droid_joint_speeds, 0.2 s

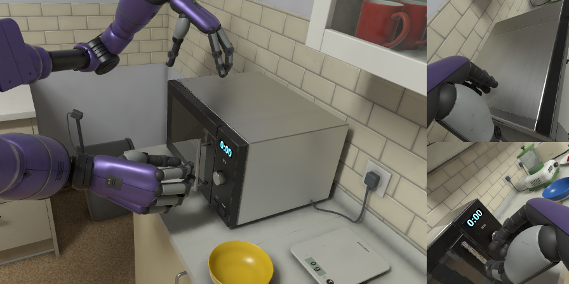R joints 111 -13 -118 107 -165 80 24, 653 368 123, 39 89 -26, 92 -40 0, 22, tips 27 58 217, 37 105 219, 7 107 218, -22 110 213, -48 113 191. L joints 18 76 36 109 81 -105 12, 546 767 282, 0 0 -100, -100 -1 0, 168, tips 26 19 216, 37 -182 218, 7 -183 219, -22 -184 213, -49 -181 180. Torso joints 411. Camera 962 -443 693, -23 84 -49, 95 30 8

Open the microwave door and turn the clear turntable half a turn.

[0.03, -0.08, -0.06, -0.15, 0.00, -0.09, 0.12, 0.83, 0.000, 0.000, 0.000, 0.000, 0.000, 0.000, 0.000, 0.000, 0.000, 0.000, 0.000, 0.000, 0.000, 0.000, 0.000, 0.00, 0.00, 0.00, 0.01, 0.00, 0.00, 0.01, 0.00, 0.000, 0.000, 0.000, 0.000, 0.000, 0.000, 0.000, 0.000, 0.000, 0.000, 0.000, 0.000, 0.000, 0.000, 0.000, 0.003]
